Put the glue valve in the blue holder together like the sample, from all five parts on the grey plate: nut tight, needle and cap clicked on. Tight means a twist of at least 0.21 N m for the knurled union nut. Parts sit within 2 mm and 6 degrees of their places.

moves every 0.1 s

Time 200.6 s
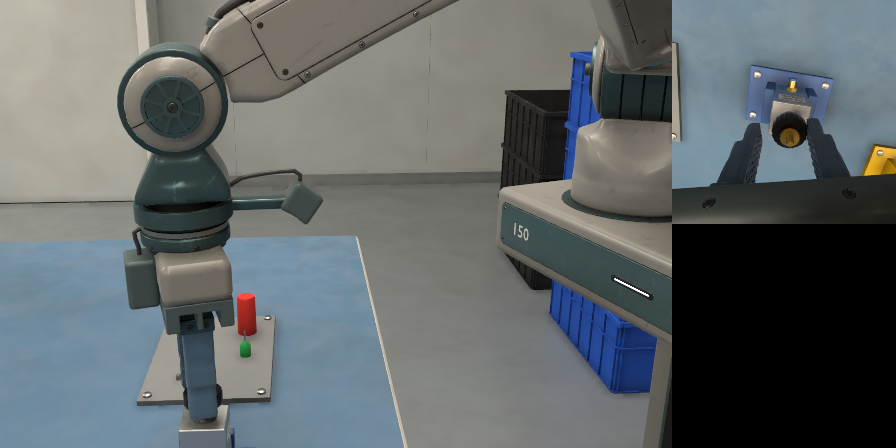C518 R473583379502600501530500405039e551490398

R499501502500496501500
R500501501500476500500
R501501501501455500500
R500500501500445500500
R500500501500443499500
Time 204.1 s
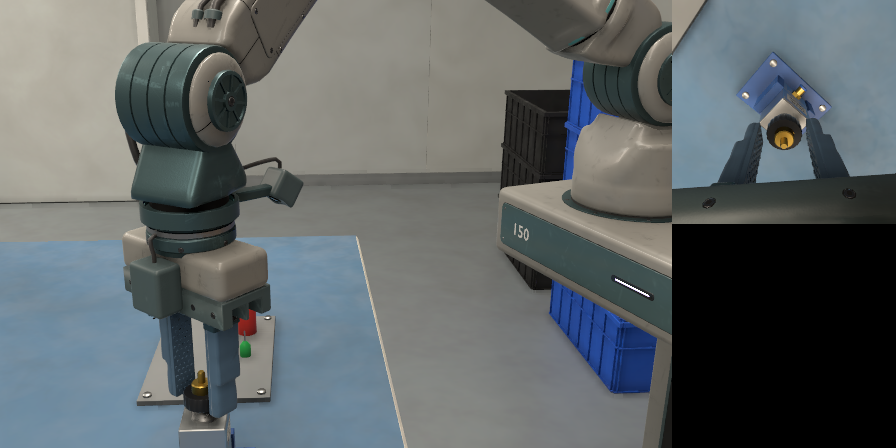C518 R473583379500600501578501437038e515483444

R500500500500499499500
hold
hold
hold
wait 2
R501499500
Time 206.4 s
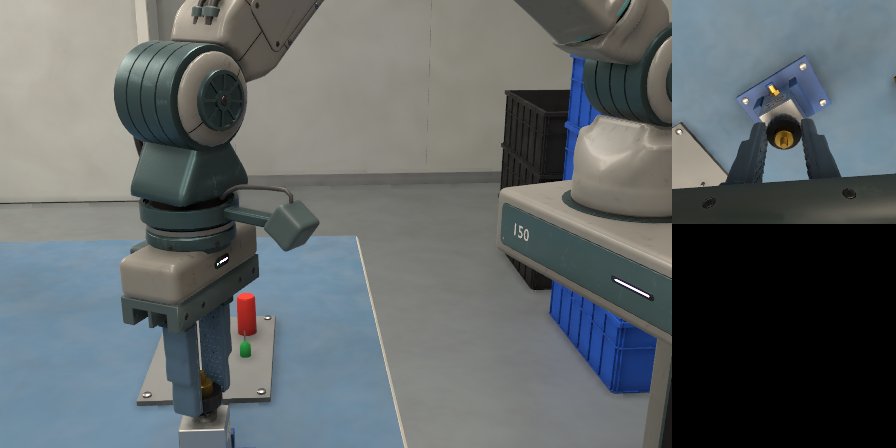C518 R473583379501600500450501413030e522478436

R500501500501556500500
R500501500501556500500
R500501500501556500500
R500501500500557500500
R500501500500557500500
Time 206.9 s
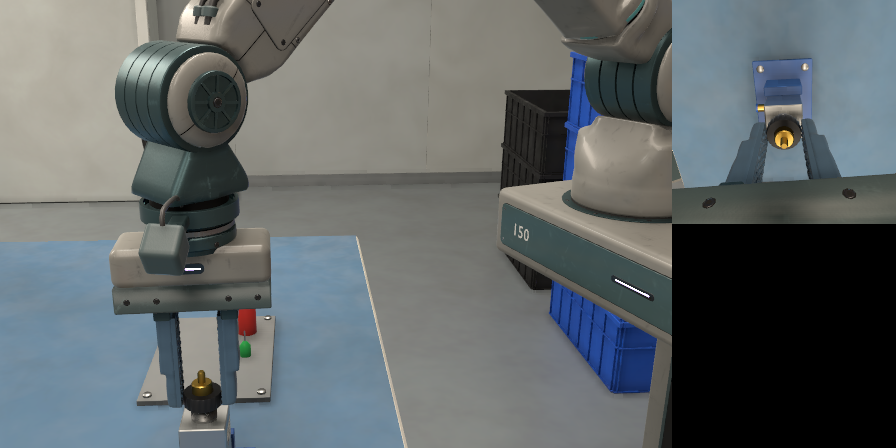C518 R473583378501600501400501503030e528476428

R500501500501556500500
R500501500501556500500
R499501500500556500500
R499501500500556501500
R499501501501557501500
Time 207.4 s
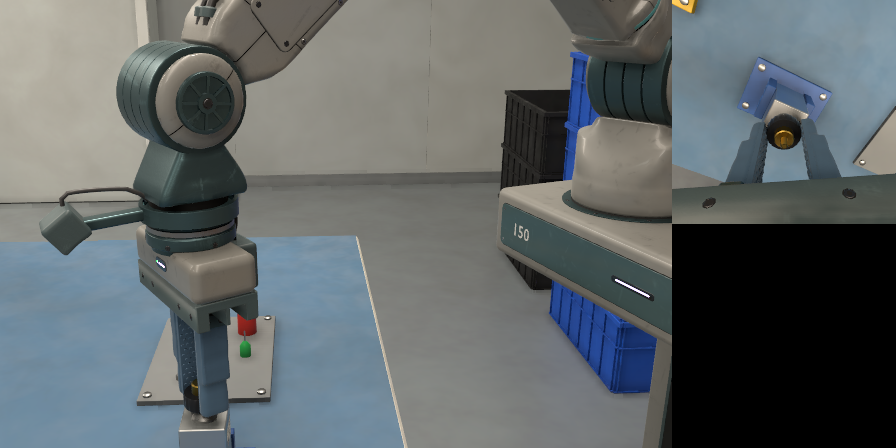C518 R473583378501600501454500589030e534477421

R499501501501557500500
R499501501501556500500
R499501501501556501500
R499501501501557501500e514505483
R499501501501557501500
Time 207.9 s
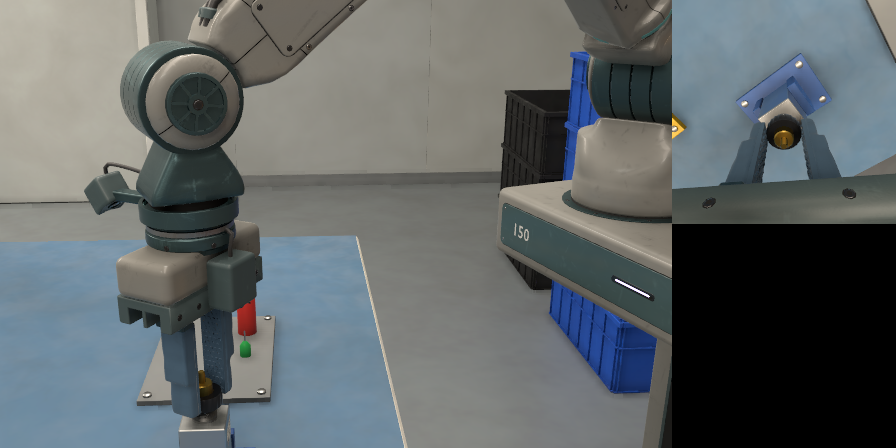C518 R473583378501600500556499583030e540479413

R499501501501556501500
R499501501501556500500
R499501501501556500500
R499501501501556501500
R499501501501557501500
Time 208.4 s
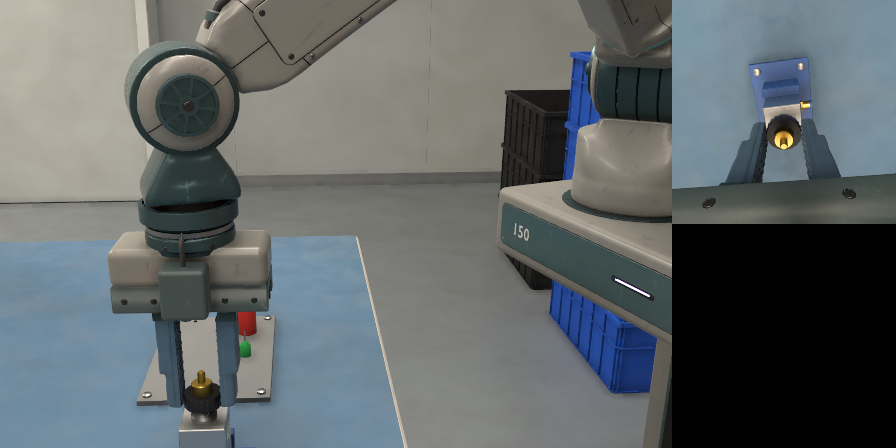C518 R474583378501600501600499490030e546482406

R499501501500557501500
R499501501500556501500
R499501501501556501500
R499501501501553501500
R499501501501533501500
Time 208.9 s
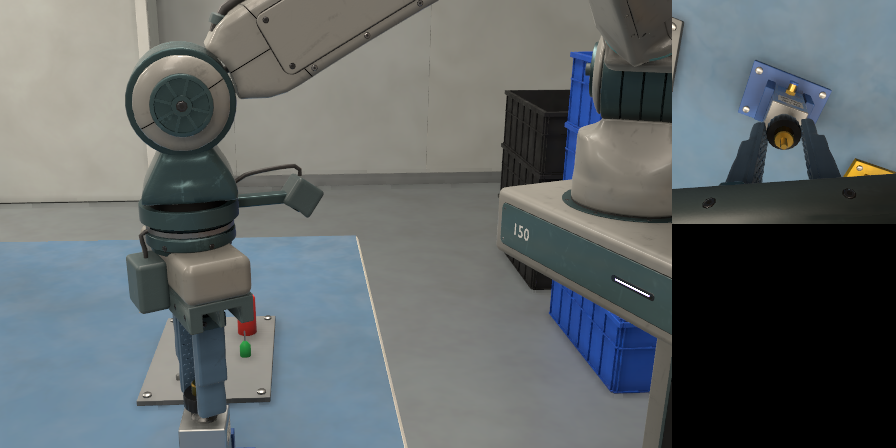C518 R474583378501600500541500409030e550487400

hold
R499500501501501500500
hold
hold
R499500501500500501514
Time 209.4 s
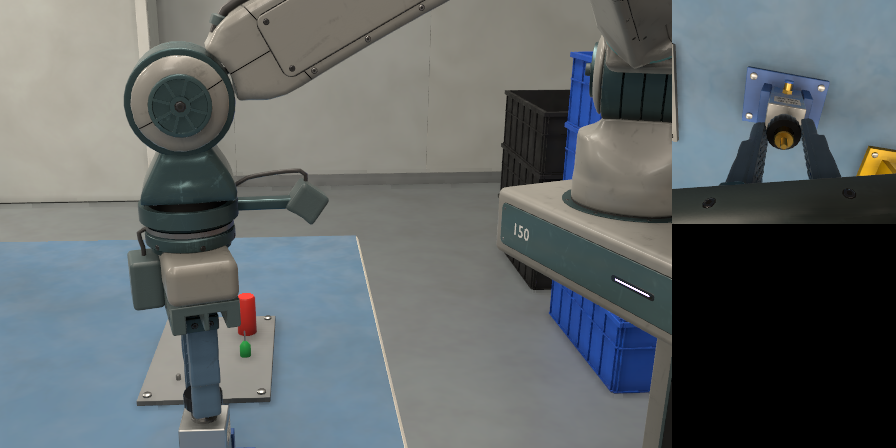C518 R474583378501600500532500405030e551488399

R499500501500500501509
hold
hold
R501501500501495500500
R500501500501475499500
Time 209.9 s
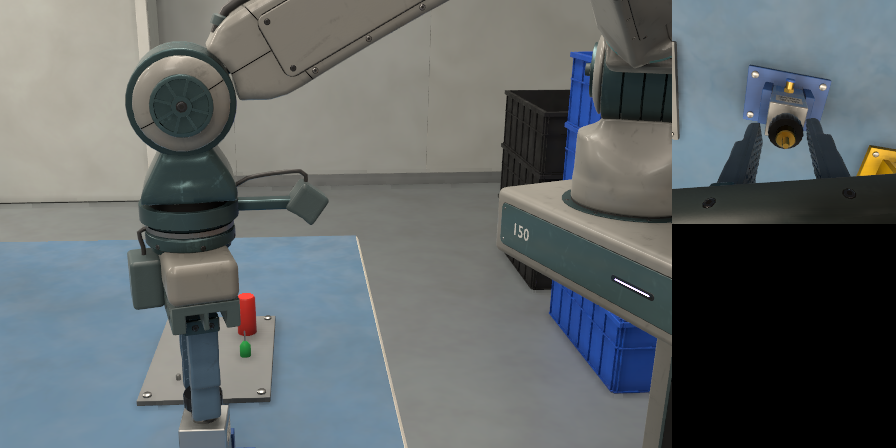C518 R473583378500600501534501406039e551488399

R500500500500455499500e494494507
R500499501499446500500
R501500501499443500500
R500500500500443499500
R499500500500443499500
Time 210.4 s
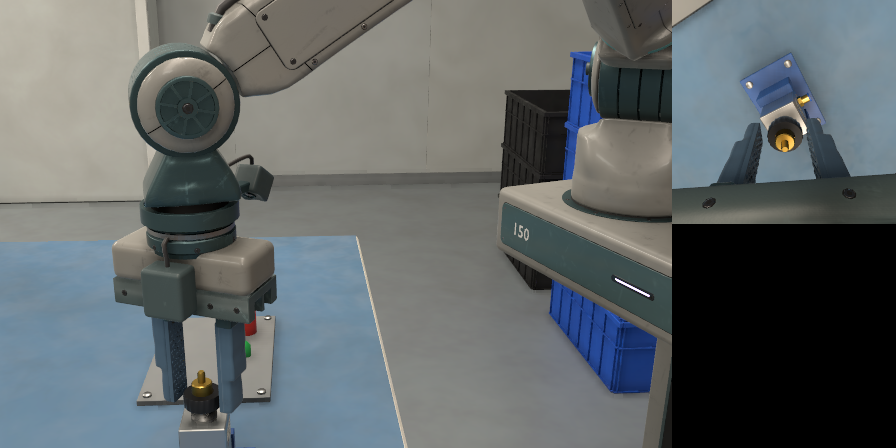C518 R473583378501600501597499476039e547483405

R500499500500443500500
R500500500500443500500
R500500500500444499500
R500500500500444499500
R500499500499443499500
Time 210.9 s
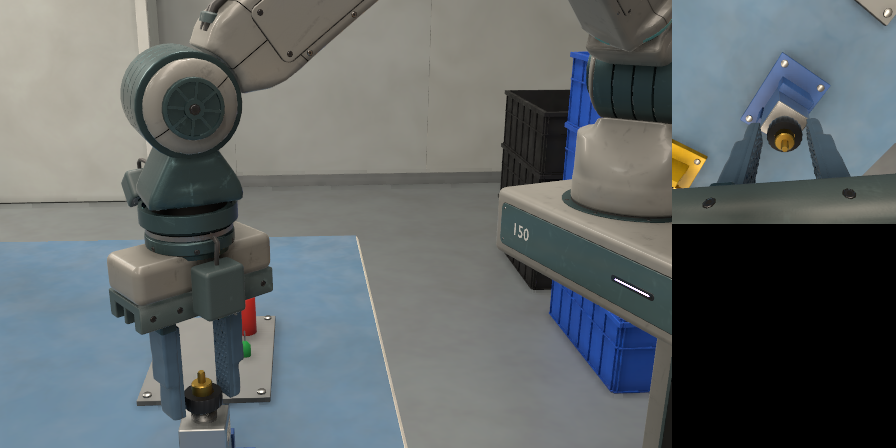C518 R473583378501600501567499574039e541479412

R501499500499443499500e491495512
R500500500500443500500
R500500500500443500500
R500500501500444499500
R500500501500444499500
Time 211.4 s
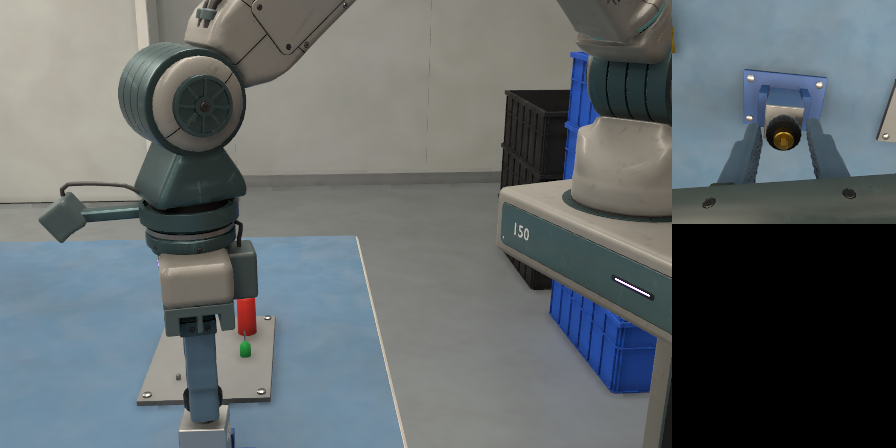C518 R473583378501600501467499594039e535477419

R500500500499443500500
R500500499499443500500
R500500500500444500500
R500500500500444499500
R501500500500443499500
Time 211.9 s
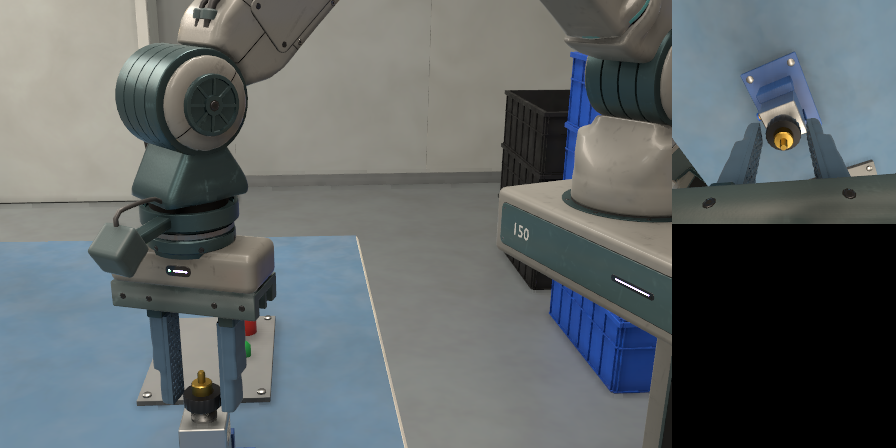C518 R473583378501600501401501515039e529477427

R500500500500443500500
R500500500500443500500
R500500500500444500500
R500500500499444500500
R500500500499443499500
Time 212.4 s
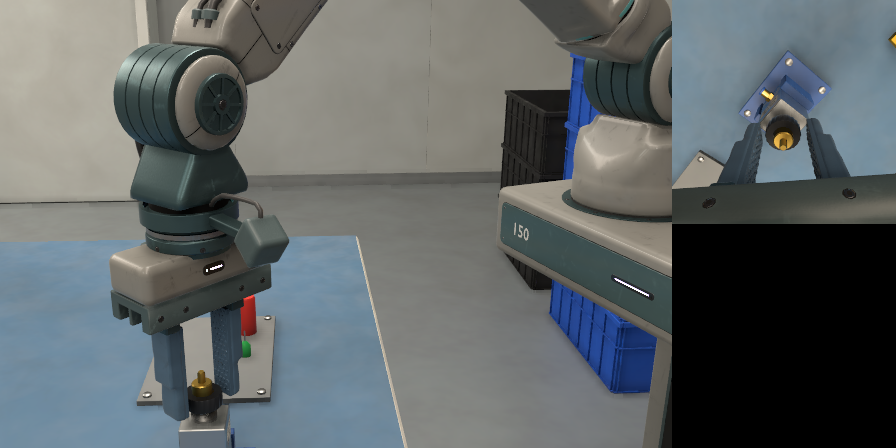C518 R473583378501600501440501420039e522478435

R500500500500443499500e491505511
R500500500500444500500
R501499500499444500500
R500499501499443500500
R500500501500443500500
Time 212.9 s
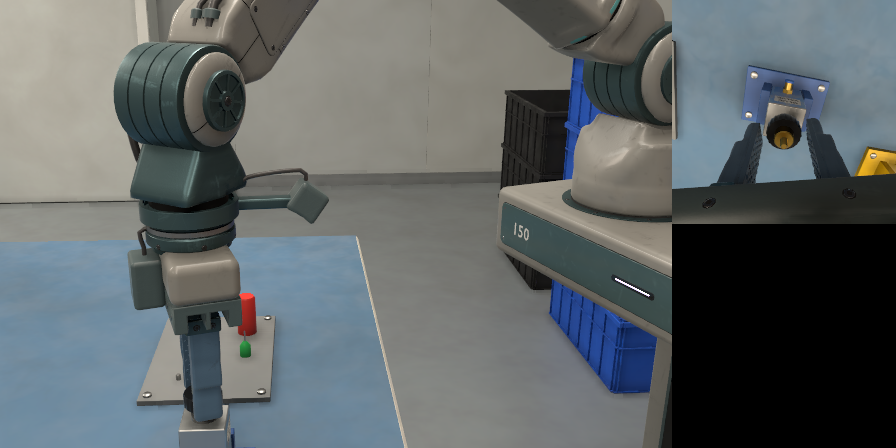C518 R473583379501600501542500409039e517481442

R500500500500447500500
R500500499500467500500e492508510
hold
hold
hold
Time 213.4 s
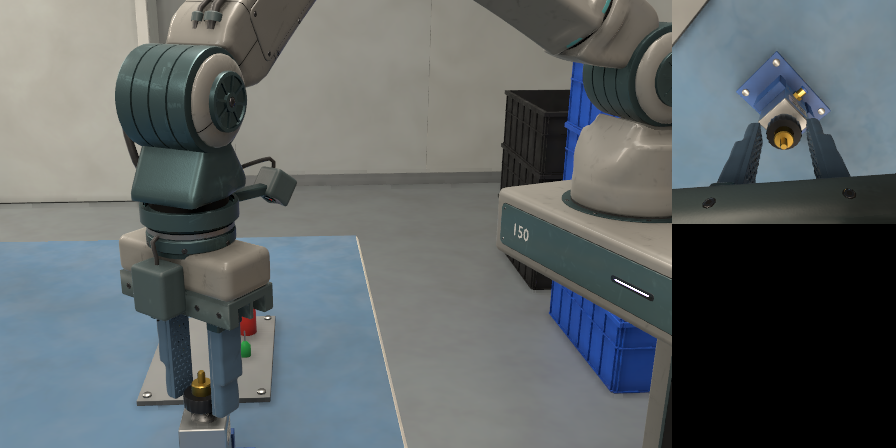C518 R473583379501600501581500441039e514484445

R500500500500500500462
hold
hold
hold
R500500500500504500500
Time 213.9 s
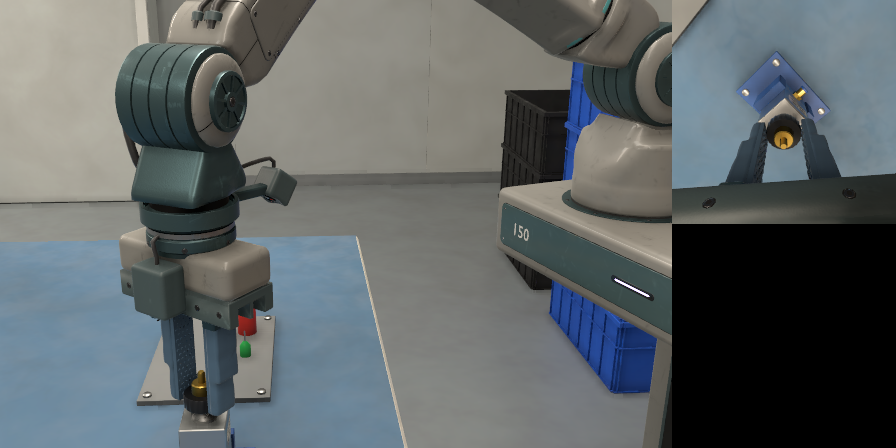C518 R473583379501600501581500441030e514484445

R500500500500524500500
R500500500500546500500
R500500500500555500500
R500500500500556500500
R500500500500557500500
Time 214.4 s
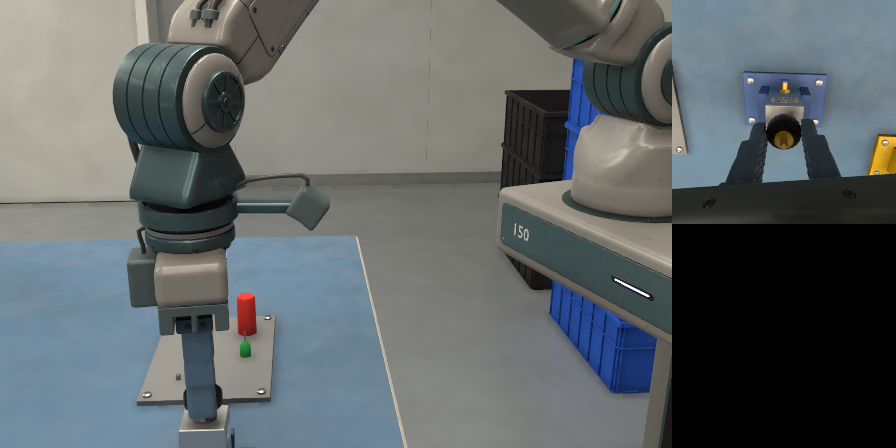C518 R473583379501600501505501400030e518481441

R500500500500557500500
R500500500501556500500
R500500500501556500500
R500500500501557500500
R500500500501557500500
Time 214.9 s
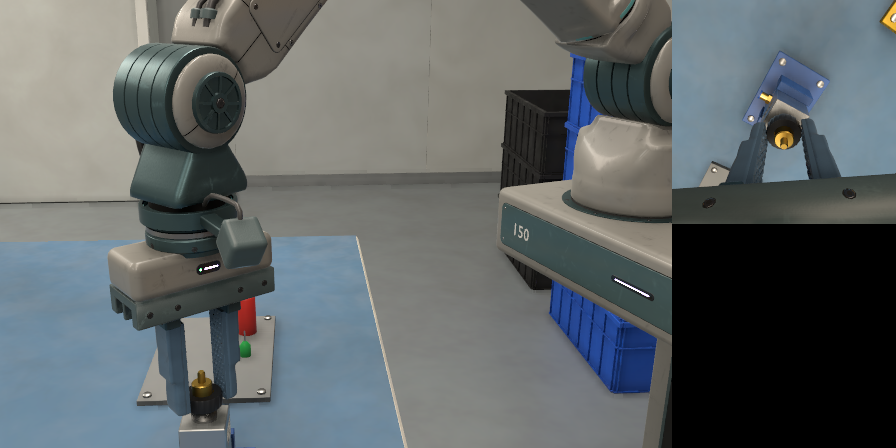C518 R473583379501600500414501448030e523478434

R500500500501557500500
R500500500501557500500
R500500500501556500500
R500500500500556500500
R499500500500557501500
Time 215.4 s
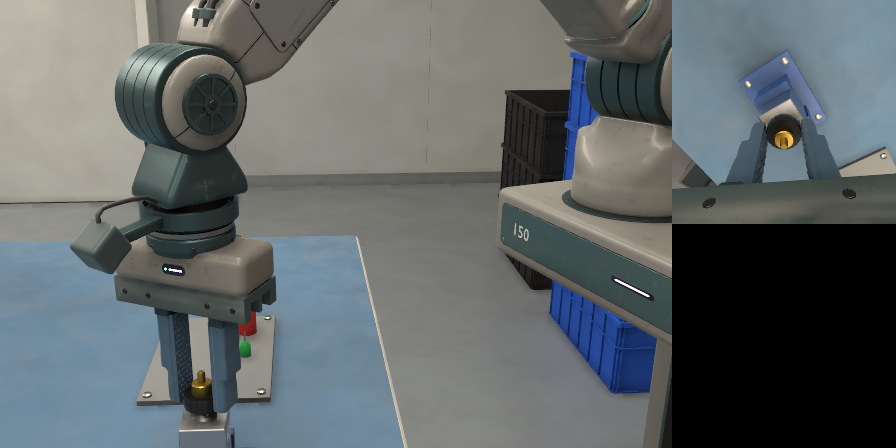C518 R473583378501600500414501551030e530476426

R499501500501557501500
R499501500501557500500
R499500500501557501500
R499501500501556501500
R499501500501556501500
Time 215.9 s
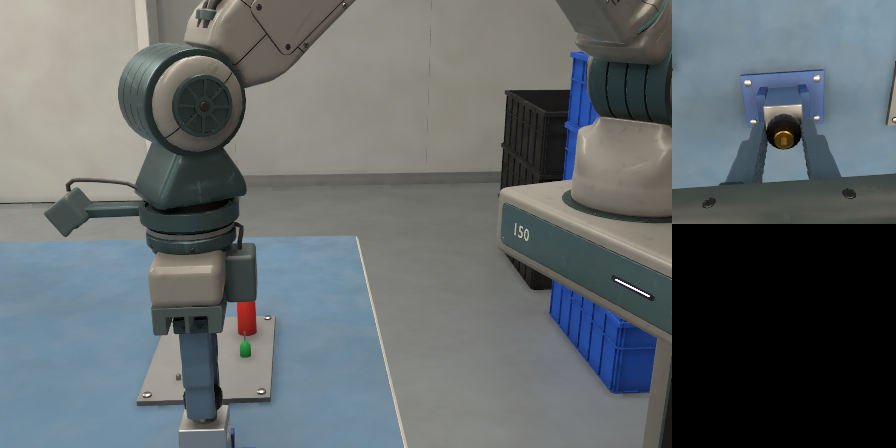C518 R474583378501600501504499600030e536477419

R499501501501557501500
R499501501501557501500
R499501501501557500500
R499501501500557500500
R499501501501556501500
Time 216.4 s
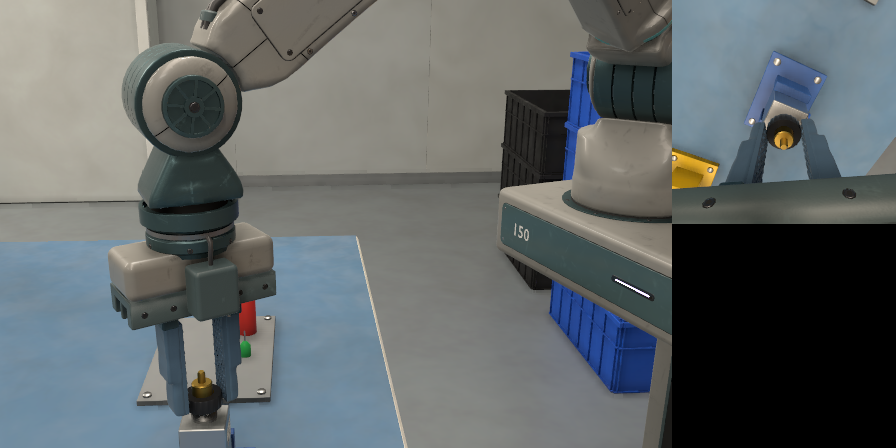C518 R474583378501600500590499544030e541479411

R499501501501556501500
R499501501501557501500
R499501501501557501500
R499500501501557501500
R499500501500557501500
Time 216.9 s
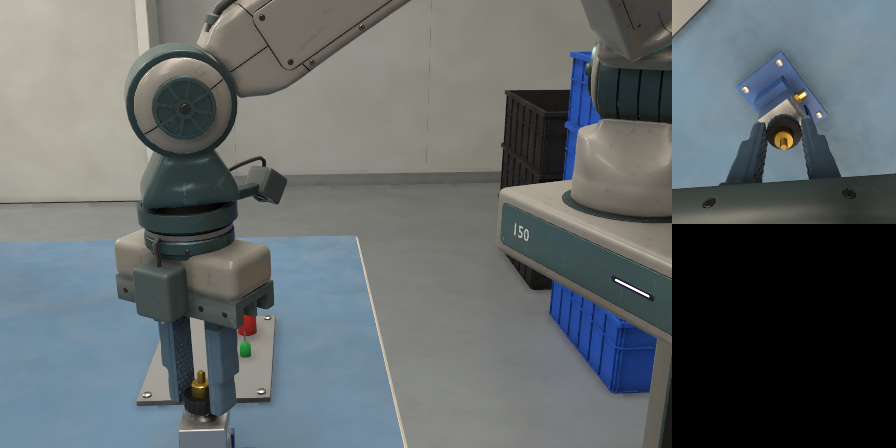C518 R474583378502600501581499442030e547484404

R499500501500557501500
R499500501501553501500e511512486
R499500501501532501500
R499500501501511501500
hold
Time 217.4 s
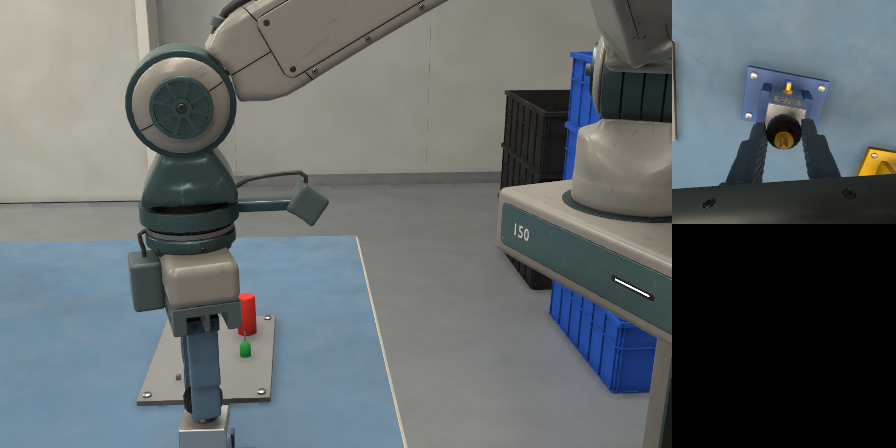C518 R474583378501600500532500405030e551488399

hold
R499500501501500500514
R499500501501499500509
hold
hold
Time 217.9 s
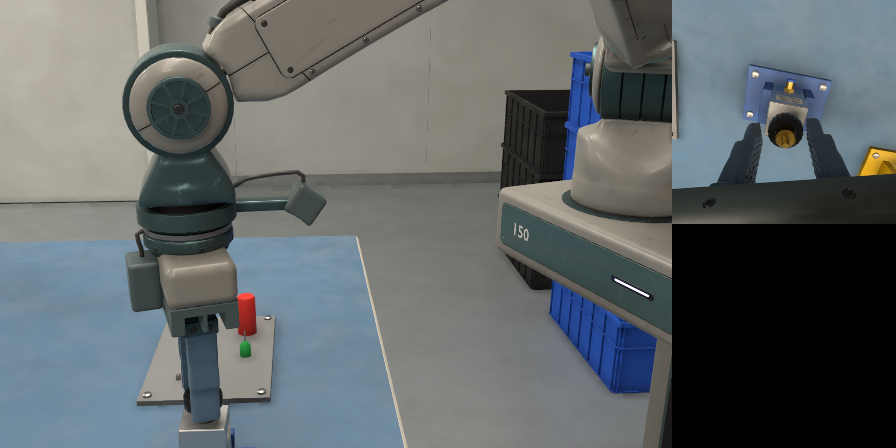C518 R473583378501600501533501406039e550488399

R501500500500496500500
R501500500500477500500
R500500501500456500500
R500500501500447499500
R500500500500445499500
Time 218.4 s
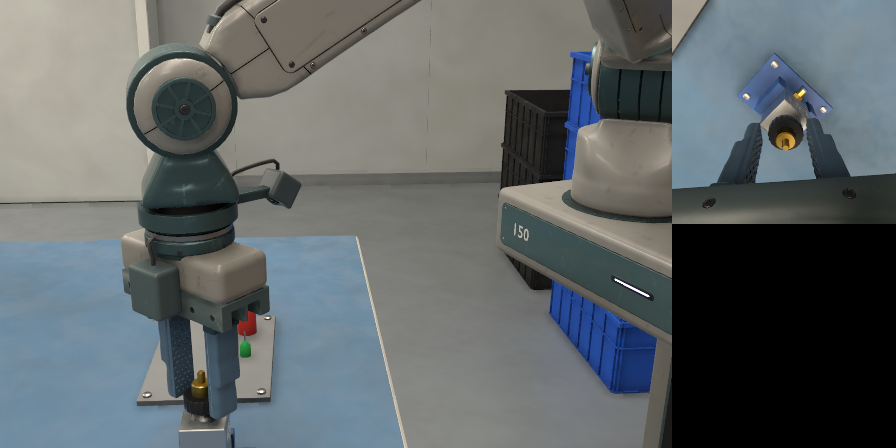C518 R473583378501600501584500445039e548485403

R500500500499445500500
R500500500499445500500
R500500500500445499500
R500500500500445499500
R500500500500445500500
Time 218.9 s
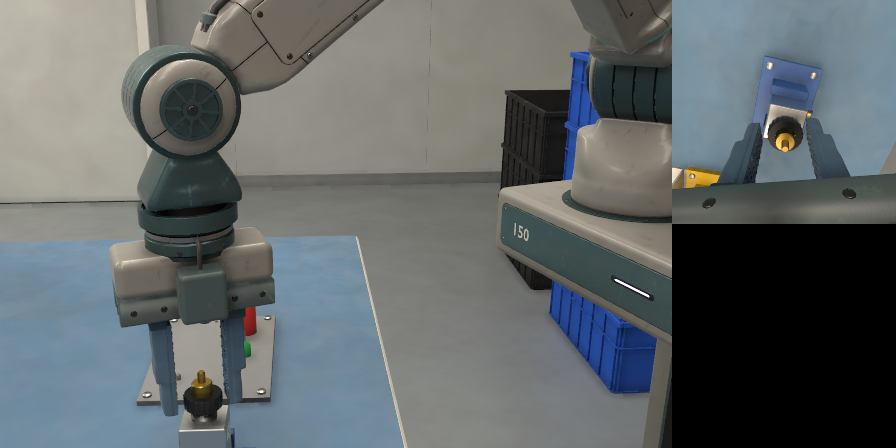C518 R473583378501600501589499545039e542480410

R500499501500445500500e492495511
R500499500500446499500
R500500500500446499500
R500500500499445499500
R501500500499445499500
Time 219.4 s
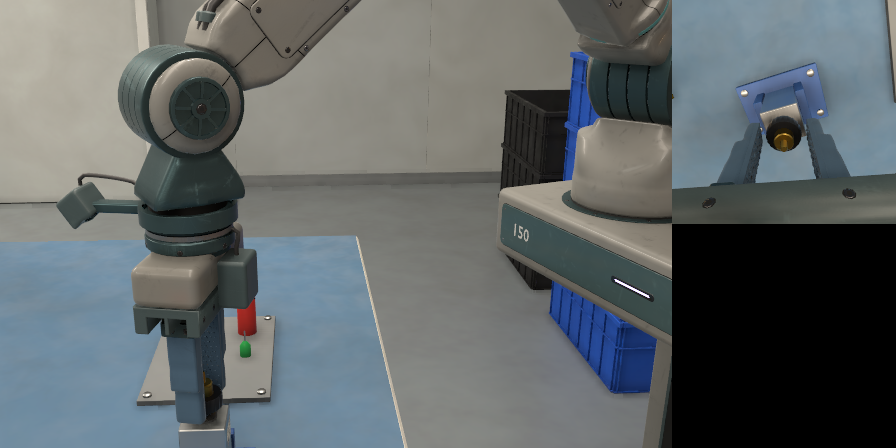C518 R473583378501600501506499600039e537478417

R500500500500445500500
R500500500500445500500
R500500500500445500500
R500500501500445500500
R500500501500446499500
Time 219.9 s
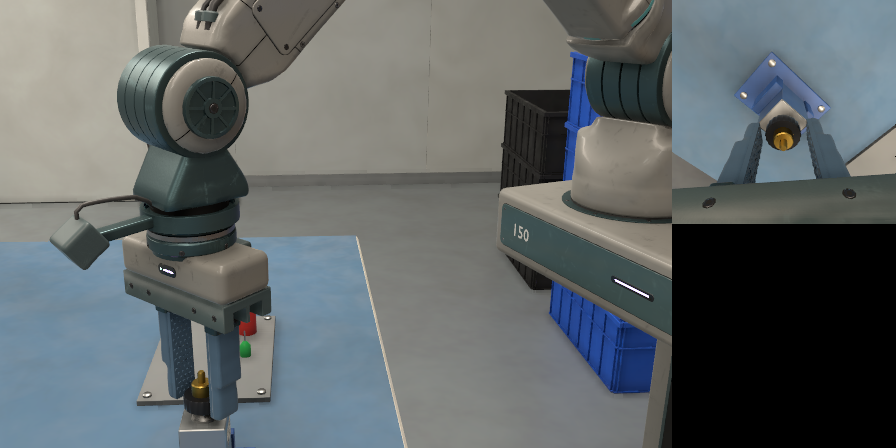C518 R473583379501600501417500555039e531477424

R500499500500446499500
R500500500500445500500
R500500500499445500500
R500500500499445499500e491502511
R500500500500445499500
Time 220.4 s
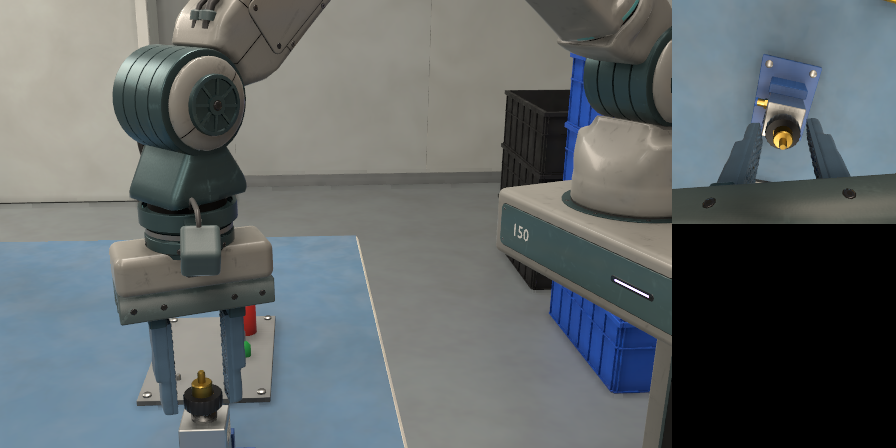C518 R473583379501600501410501456039e525477432

R501500500500445500500
R500500500499445500500
R500500501499446500500
R500500500500446500500
R500500500500445500500
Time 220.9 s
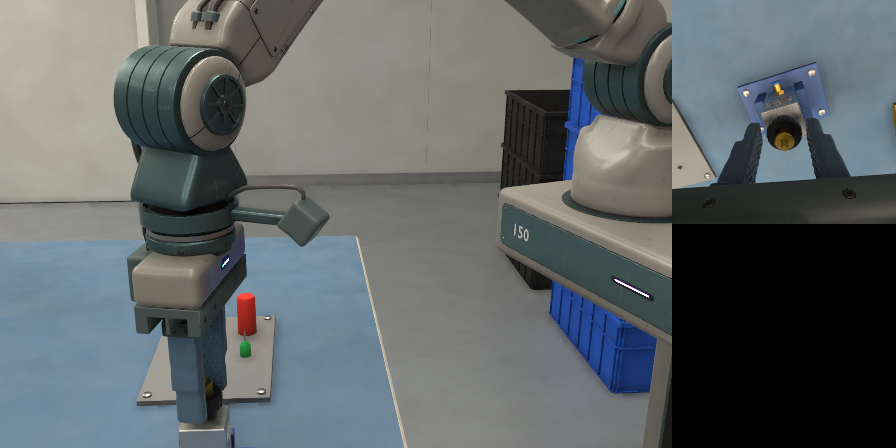C518 R473583379501600501493501400039e520480438

R499499500500449500500
R500500500500468500500
hold
R500500500
hold
